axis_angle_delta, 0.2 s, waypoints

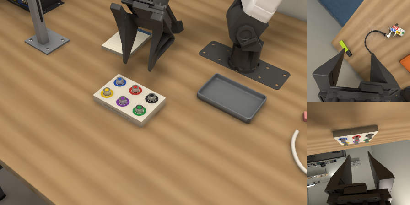R 274 -426 77, 79 17 -59, -21 98 1, 50. L 374 302 155, 46 -13 -88, -78 -54 -32, 75. Camera 698 -72 523, -56 -42 -71, -61 79 1

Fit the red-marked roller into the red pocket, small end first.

right position: -1.2 -0.4 2.3; gripper: 4.9
